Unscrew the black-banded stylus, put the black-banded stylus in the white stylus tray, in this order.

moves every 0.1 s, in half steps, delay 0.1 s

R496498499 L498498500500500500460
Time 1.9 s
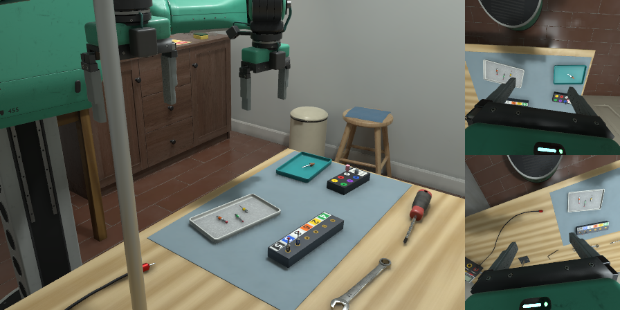C524 R463554409500600501572500570110e378510374 L517578498500600500572500570110e517537591

L497498495500510500460
L497500485500524500460
L499504467500548500460
L502508447500576500460
L505512423500596500479
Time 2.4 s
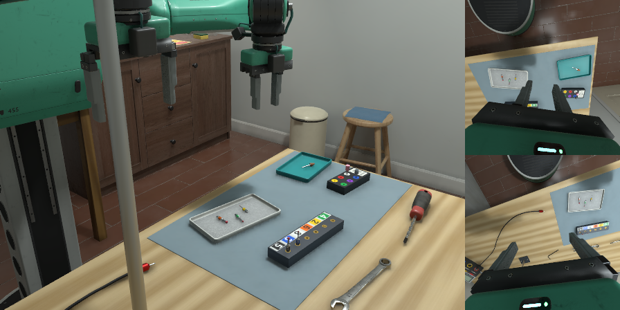C524 R463554409499600501572500570110e377510374 L518579493499600500587500549032e518538587

L506518403500608498500e531510400
L507522389500612498500e528510385
L507526380498612500500e521512380
L507530379498612500500e514514376
L507532379498612498500e507512380
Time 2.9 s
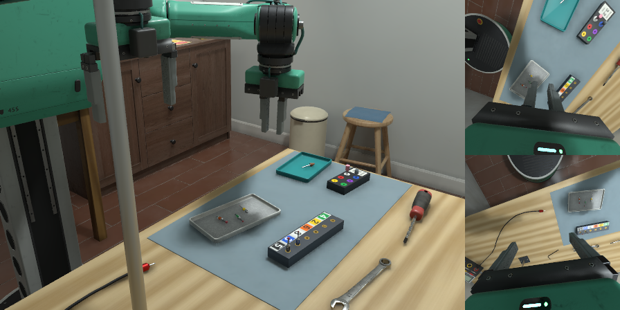C524 R463554409499600501572500570110e378510374 L520585466499600501588501452022e525541561

L508534383498612498500
L507536387498612500500
L506540399498612500500
L506540409498612498500e482512406
L506542421498610498500e481512422
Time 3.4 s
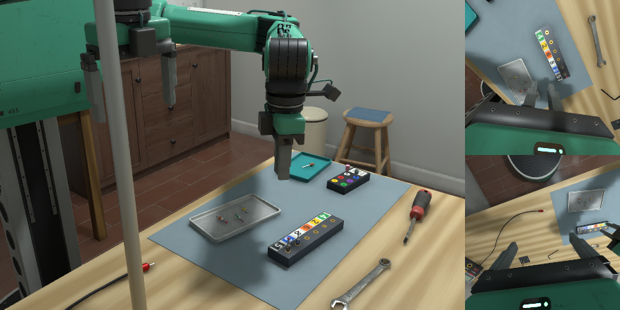C524 R463554409499600501572500570110e378510374 L522596436499600501504501400022e525545532

L502544435498608500500e481514432
L503546449498600500500e483514449
L504542464498588498500
L503538476498572498500
L501532488498556500500
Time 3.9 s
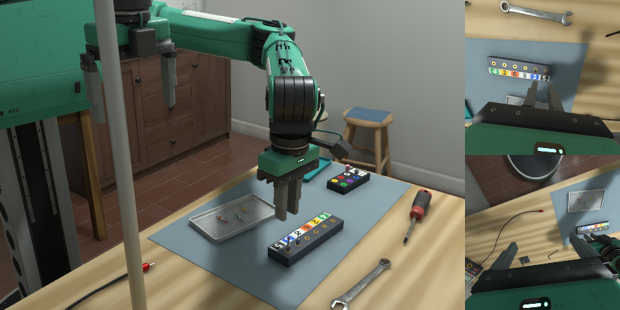C524 R463554409499600501572500570110e377510374 L524608421500600501424501435022e520548515

L497522495498540500500
L498514500500526500500
L498508500500514500500
hold
hold
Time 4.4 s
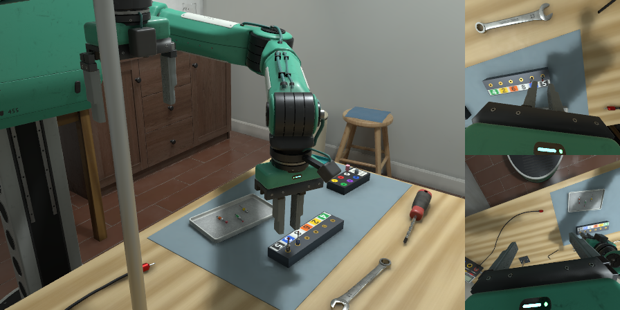C524 R463554409499600501572500570110e377510374 L524613420500600500409500459022e519551513

hold
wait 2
L498494502
L497494503
hold
L498498502
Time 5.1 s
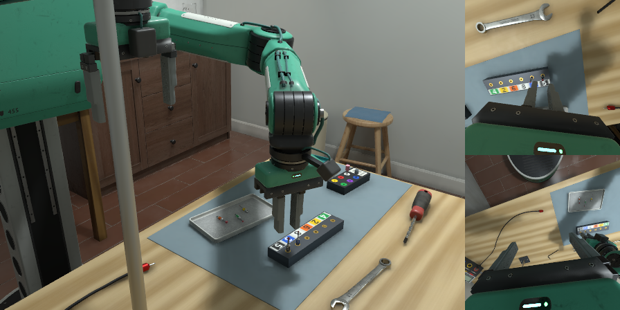C524 R463554409499600501572500570110e377510374 L524612420500600500409500459022e519551514

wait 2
L498500500
L501504496
L501510496
L501518496500500500493
L501522496
L500526498
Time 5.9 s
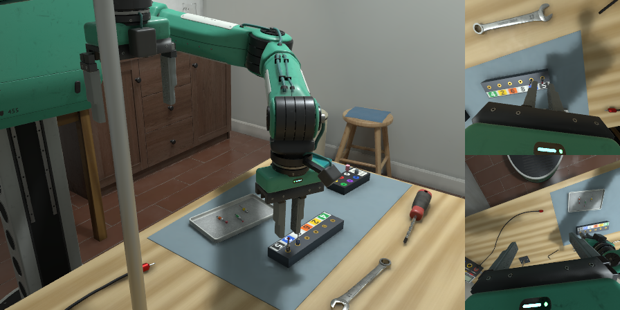C524 R463554409499600501572500570110e377510374 L524615419500600500409500459015e518552512

L498524502
L498520502
L498514500
L498512502
L498506502
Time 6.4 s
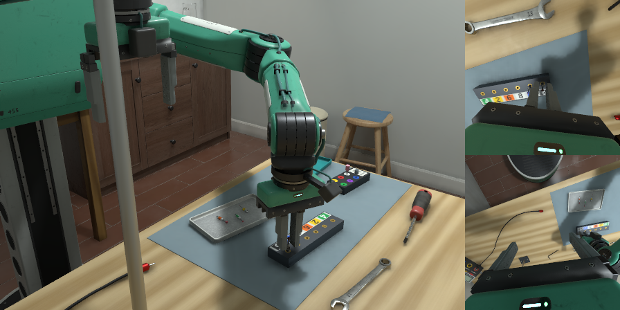C524 R463554409499600501572500570110e377510374 L524621419500600500409500459015e518555512

L498502502
L498500502
hold
hold
L498498500500500500495
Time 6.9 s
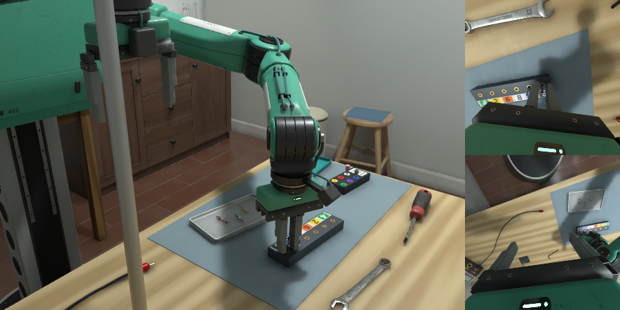C524 R463554409499600501572500570110e377510374 L524623419500600500409500459015e517556512

hold
L498498502500500500497
hold
L498498502500500500497
hold
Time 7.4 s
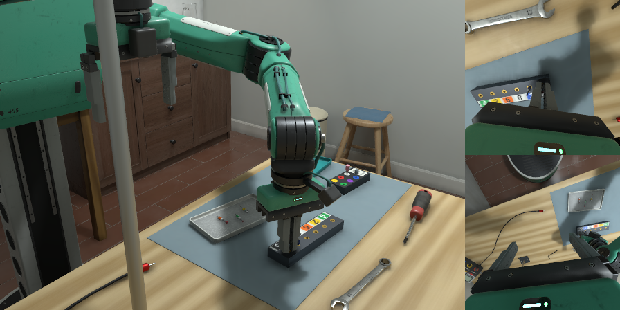C524 R463554409499600501572500570110e377510374 L524623419500600500409500459005e517556512

hold
L498498502500472500504
L500498500500428500500e497498495
L500498500500398500500
L500498500500390498500
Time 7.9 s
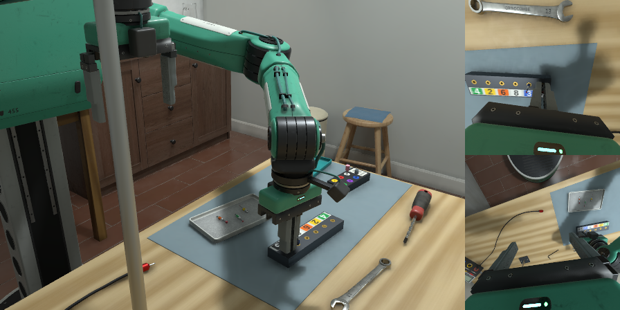C524 R463554409499600501572500570110e377510374 L524623419499600500428500430005e517556512

L500498500498388498500
L500498500498390498500
L500498502500388500500e497504497
L500498502500388500500
L500498502500388498500
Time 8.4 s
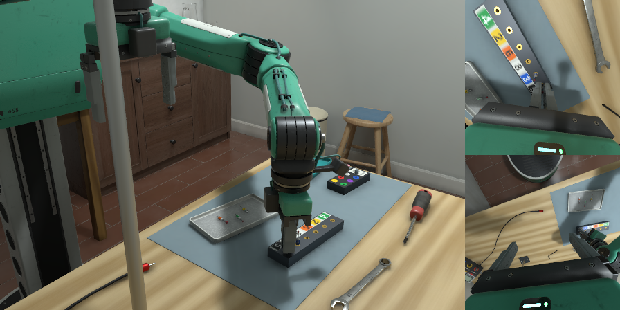C524 R463554409499600501572500570110e377510374 L524623419500600500523500403005e517558512

L500498502500388498500
L500498502500388500500e495508495
L500498502500390500500
L500498502500390500500
L500498502500388498500
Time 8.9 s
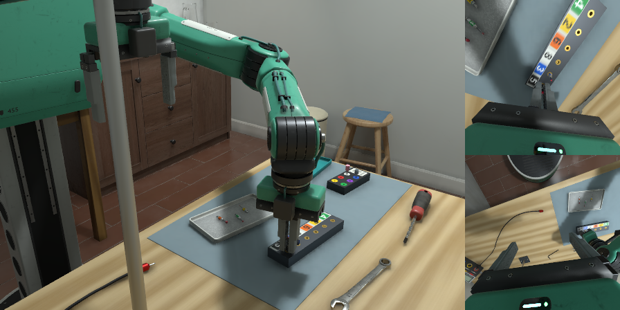C524 R463554409499600501572500570110e378510374 L524623419500600500595500469005e516560512

L500498502500390498500e495508495
L500498502498390500500
L500498502498388500500
L500498502500388500500e495510497
L498498502500390500500
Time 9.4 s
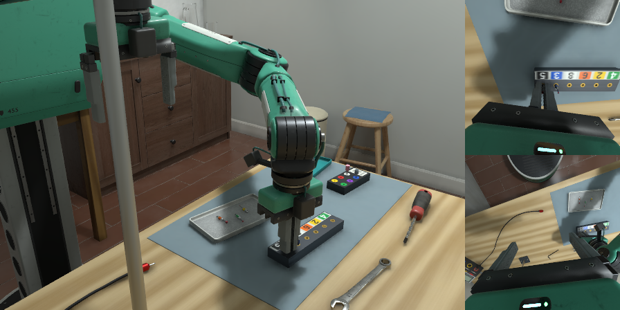C524 R463554409499600501572500570110e377510374 L525623419500600500575500566005e516563512

L498498502500390500500
L498496502498388500500
L498496502498388500500e495510495
L498496502500390500500
L498496500500390500500
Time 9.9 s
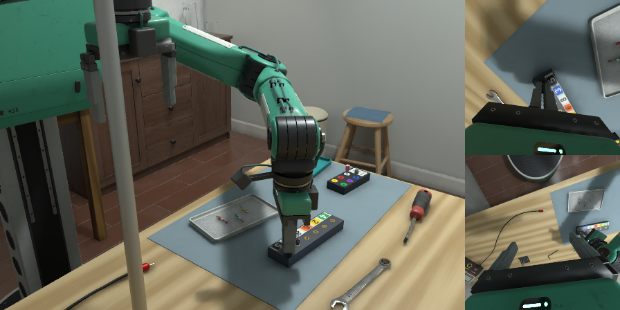C524 R463554409499600501572500570110e377510374 L525623419500600500482500598005e515566512

L498494500500388498500
L498494500498388498500e494512492
L498494500498418500500
L498494500498462500500
R498498502
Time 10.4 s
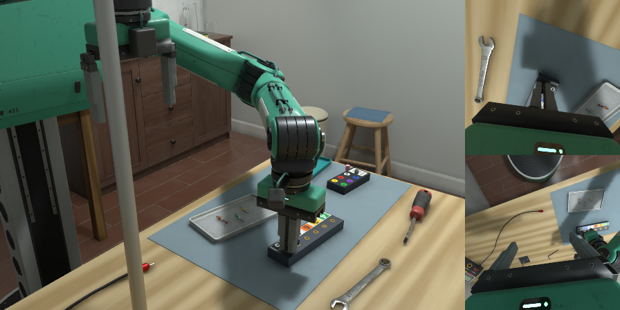C524 R463554409499600501572500570110e377510374 L525623419500600500413500549005e513570512

hold
L498494500500500500510
hold
hold
hold
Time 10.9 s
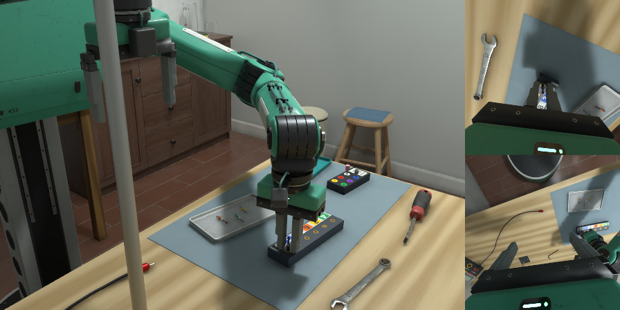C524 R463554409499600501572500570110e377510374 L524622419500600500412500548015e513570512

hold
L500500502500530500500
L500498502500574500500
L498498502500602500500e505484497
L498498502500610500500
L498498502500612500500
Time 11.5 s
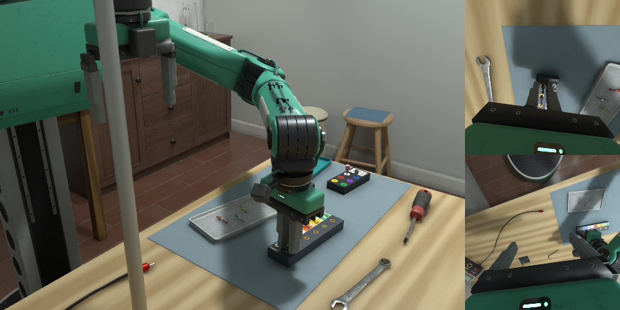C524 R463554409499600501572500570110e378510374 L525622419500600500442500581015e514568512

L498498502500612500500
L498498502500610500500e503482495
L498498502500612500500
L500496502500610500500
L498498502502612500500
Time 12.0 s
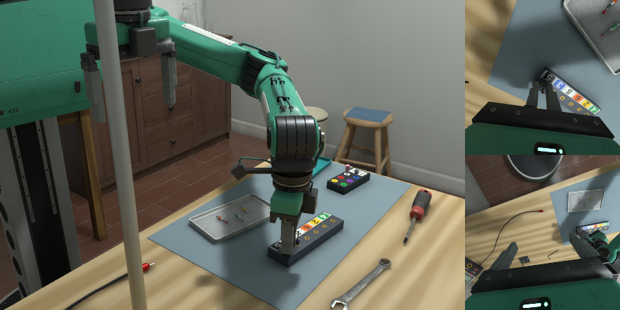C524 R463554409499600501572500570110e378510374 L525622419500600500540500592015e515564512

L500498500500612500500
L498498500500612500500e501484494
L498498502500610498500
L498498502500610498500
L498498502500610500500
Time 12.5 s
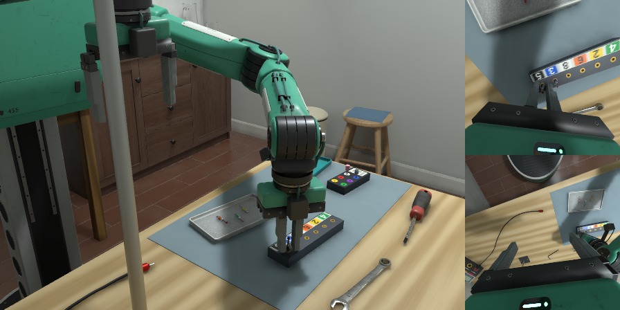C524 R463554409499600501572500570110e378510374 L525622419500600500599500513015e516561512

L500498502502612500500
L500498502502612500500e500488492
L498498502500612500500
L498496502500610500500
L498498502500612500500e499492496
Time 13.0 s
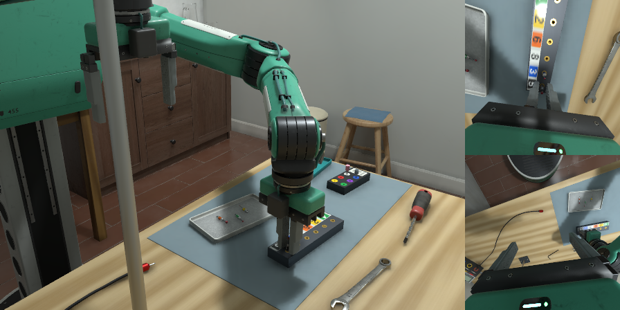C524 R463554409499600501572500570110e378510374 L525622419500600500562500422015e517559512

L498498500500612500500
L498498502500610500500
L498498502500610500500
L500498502500612500500e499490494
L498498500500612500500
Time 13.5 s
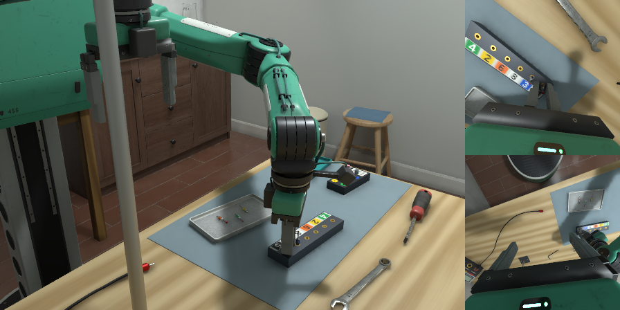C524 R463554409499600501572500570110e378510374 L525622419500600500465500406015e517557512

L498496500500612500500
L498498502500584500500
L498498502500538500500
L498498502500508500500
L498498502500500500495
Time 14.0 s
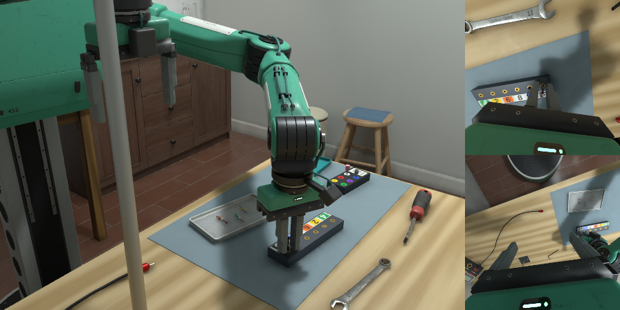C524 R463554409499600501572500570110e378510374 L525622419500600500409500459015e517556511

hold
L498498502500500500497
hold
L500498502500500500497
hold
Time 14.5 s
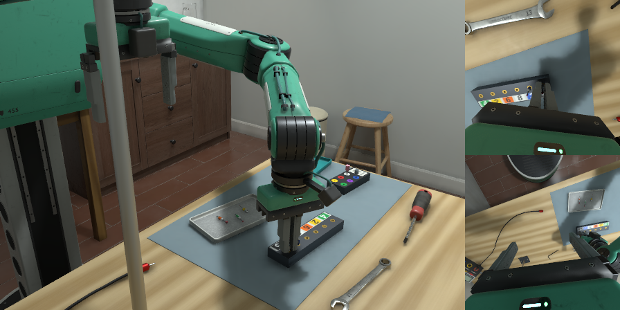C524 R463554409499600501572500570110e378510374 L524622419500600500409500459006e517556511

hold
L500498502500470498504
L500498502498426498500e499498496
L498498502498398500500
L500498502500390500500
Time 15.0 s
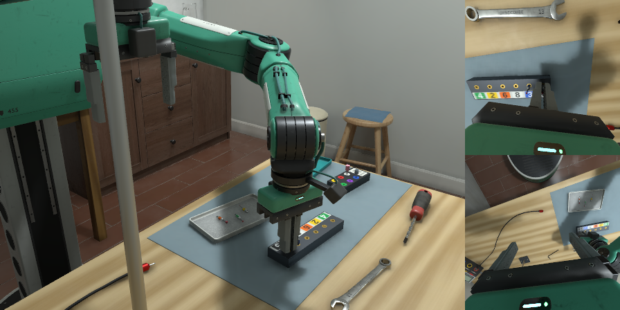C524 R463554409499600501572500570110e378510374 L524622419500600500422500438006e517555512

L500498502500390500500
L500498502500390500500e496508491
L500498502500388500500
L500498502500388498500
L500498502500388498500
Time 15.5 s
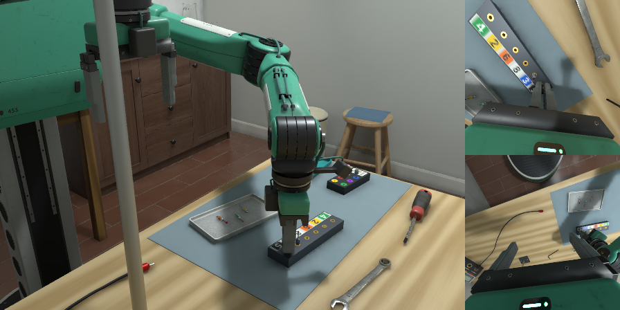C524 R463554409499600501572500570110e378510374 L524622419500600500513500401006e517558512

L500498502500390500500e496506491
L500498502500388500500
L500498502500388498500
L500498502500390498500
L500498502498388500500e497508495
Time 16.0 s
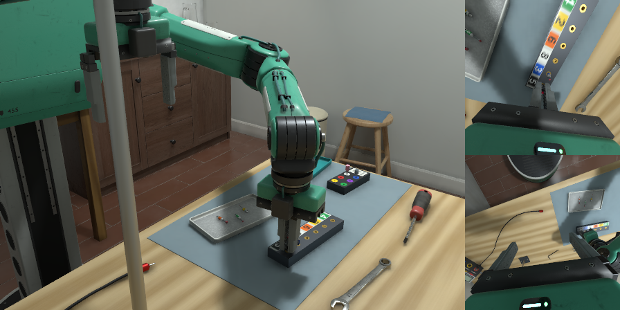C524 R463554409499600501572500570110e378510374 L524622419500600500591500460006e516560512

L500498502498388500500
L500498502500388500500
L500498502500390500500
L500498502500390500500e495510495
L498498500498388500500
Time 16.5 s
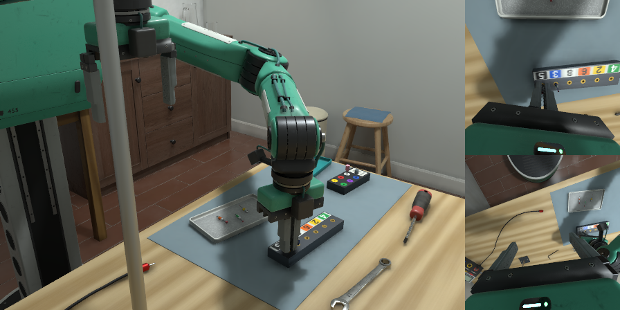C524 R463554409499600501572500570110e378510374 L524622419500600500582500557006e516563512

L498498500498388498500
L500496500500390498500e493510494
L500496502500388500500
L500496500498388500500
L500496500498388498500e493512494
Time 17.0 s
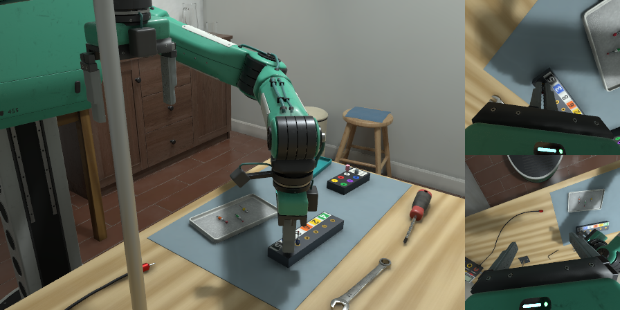C524 R463554409499600501572500570110e378510374 L524622419500600501493499600006e515566512

L498494500498390498500
L498494500498390500500
L498494500498418500500
L498494500500460500500
hold
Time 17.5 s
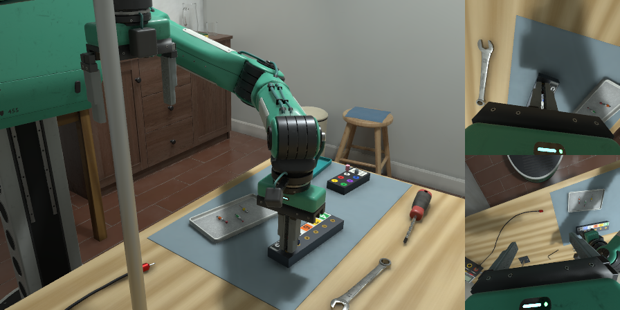C524 R463554409499600501572500570110e378510374 L525622419500600500415500552006e513570512

hold
L498494500498502498510
L500494502498502498509
L500496502
L498500502
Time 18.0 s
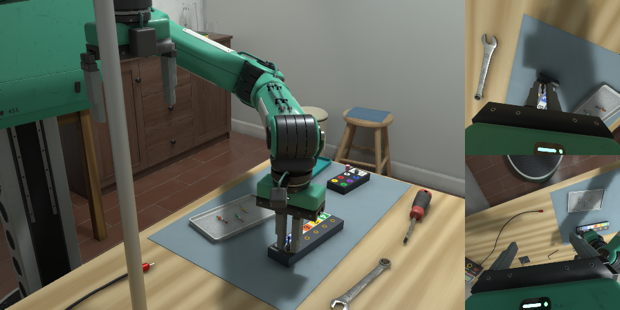C524 R463554409499600501572500570110e378510374 L525622419501600500412500548015e513570512

L498500502500510500500e499494494
L498498502500550500500e503486495
L498498502500590500500
L498498502502608500500
L498498502502610500500
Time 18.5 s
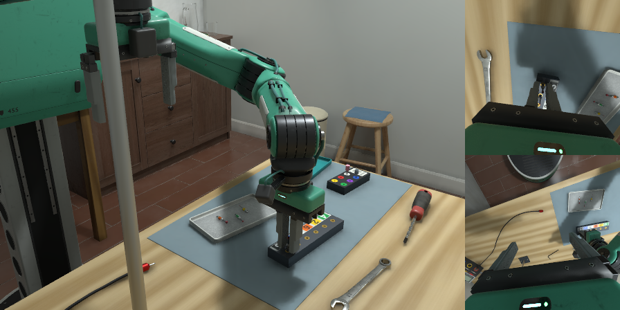C524 R463554409499600501572500570110e378510374 L525622419501600500434501575015e514568512

L498498500500612500500e503484495
L498498502500612500500
L498496502500610500500
L498498502502612500500
L500498502502612500500e502484492
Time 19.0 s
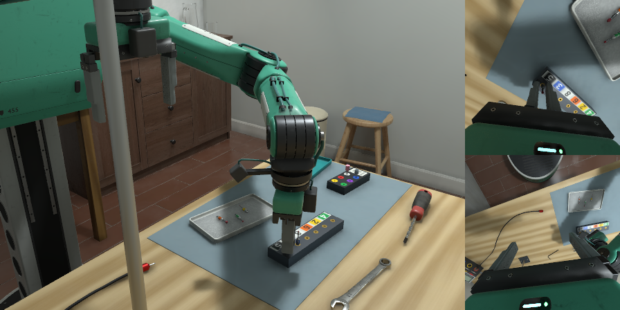C524 R463554409499600501572500570110e378510374 L524622419500600500530500595015e515565512

L498498502502612500500
L500498502500610500500
L498498502500610500500
L498498502500610500500e501488494
L498498502500612500500
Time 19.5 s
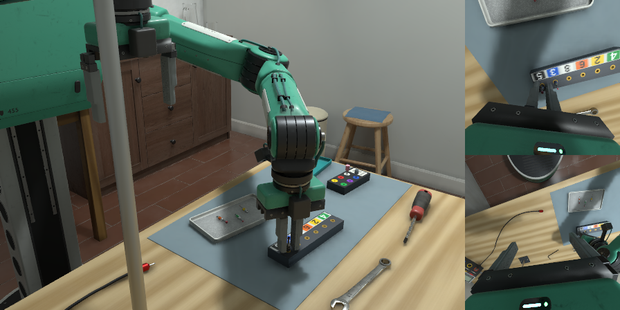C524 R463554409499600501572500570110e378510374 L525622419500600500597500523015e516562512

L500496500500612500500
L498498502500610500500
L498498502500610500500e500488492
L498498502500610498500
L500496500500612498500
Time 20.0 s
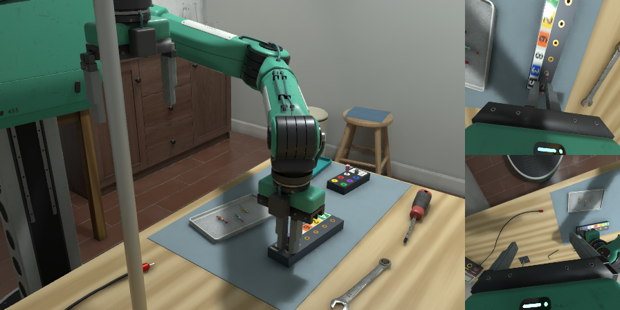C524 R463554409499600501572500570110e378510374 L524622419500600500570500429015e517559512

L498500502500612500500
L498498502502612500500e498494491
L498498502500612500500
L498496500500612500500
L498498502500610500500e499490494
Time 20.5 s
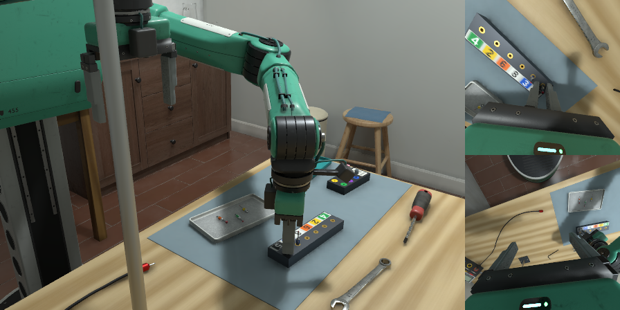C524 R463554409499600501572500570110e378510374 L525622419500600500474500403015e517557512

L498498502500610500500
L500498502500600500500
L498498502500562500500
hold
hold
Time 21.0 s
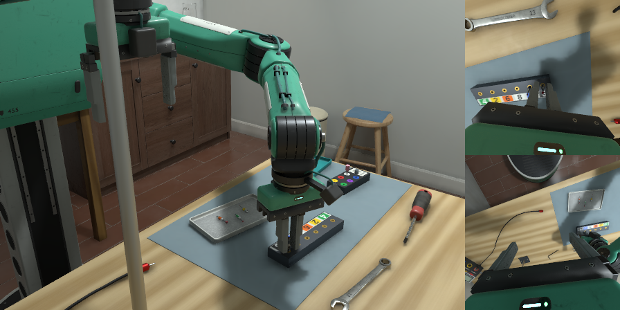C524 R463554409499600501572500570110e378510374 L525622419500600500409500458015e517555512

L498498502500500500495
hold
L498498500500500500497
hold
L500498500500498500497
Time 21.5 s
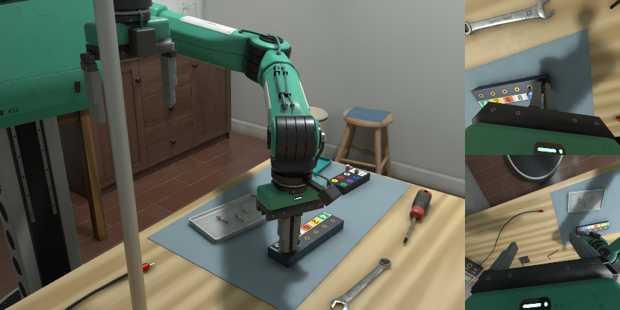C524 R463554409499600501572500570110e378510374 L524622419500600500409500459006e517555512

hold
L500498500500490500500
L500498500498450500504
L500498500498410498500e497504493
L500498500500392498500
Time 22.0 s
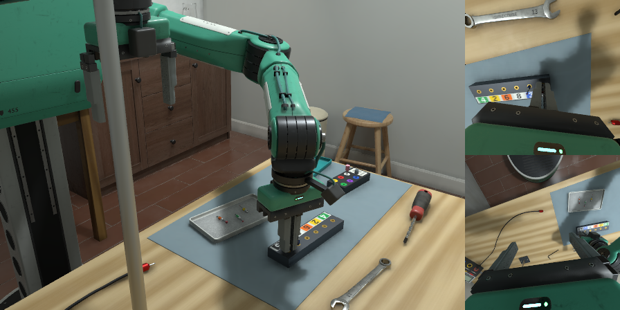C524 R463554409499600501572500570110e378510374 L524622419500600500416500446005e517556511

L500498500500388500500
L500498500498388500500e497510495
L500498502498386498500
L500498502500386498500
L500498502500388500500e497506497
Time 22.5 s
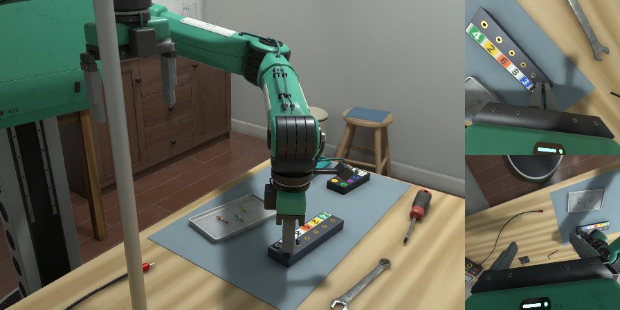C524 R463554409499600501572500570110e378510374 L524622419500600500502500400005e517557512

L500498502500388500500
L500498502500388500500
L500498502500388498500
L500498502500390498500e495506495
L500498502500390500500
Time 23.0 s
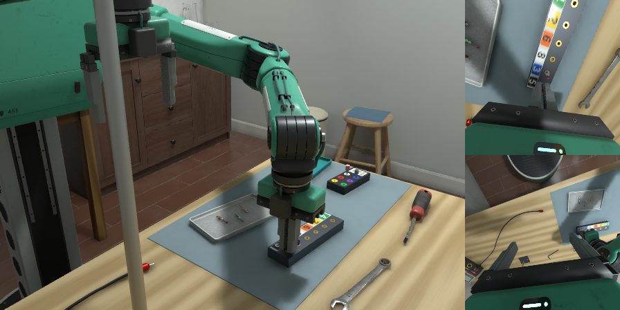C524 R463554409499600501572500570110e378510374 L524622419500600500587500451005e517560512

L500498502498388500500
L500498502500388500500e495510495
L498498502500388500500
L498498502500388500500
L498498502500390500500
